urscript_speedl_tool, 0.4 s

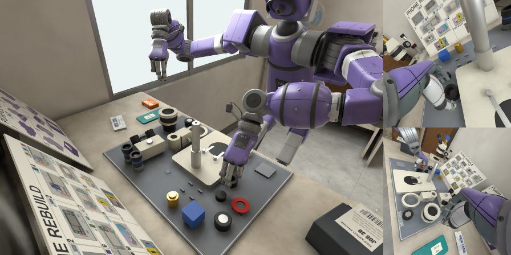R -117 297 820, 0 100 0, -10 0 -99, 4, tips 15 37 125, 24 56 125, 6 57 125, -10 40 66. L 115 470 453, 0 100 0, 52 0 85, 57, tips 15 -11 124, 24 -83 125, 6 -83 125, -10 -40 66. Base. Camera 514, -1 55 83, 100 1 0

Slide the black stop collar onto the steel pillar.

speedl(in_tool([0.000, 0.000, 0.000, 0.00, 0.00, 0.00]), a=5) # right
rq_move(243) # right
set_thumb([0.000, 0.000, 0.000]) # right
set_index([0.000, 0.000, 0.000]) # right
set_middle([0.000, 0.000, 0.000]) # right
set_ring([0.000, 0.000, 0.000]) # right
speedl(in_tool([0.000, 0.000, 0.032, 0.00, 0.00, 0.00]), a=5) # left
rq_move(103) # left
set_thumb([0.000, 0.000, 0.000]) # left
set_index([0.000, 0.000, 0.000]) # left
set_middle([0.000, 0.000, 0.000]) # left
set_ring([0.000, 0.000, 0.000]) # left
set_base([0.000, 0.000, 0.000])
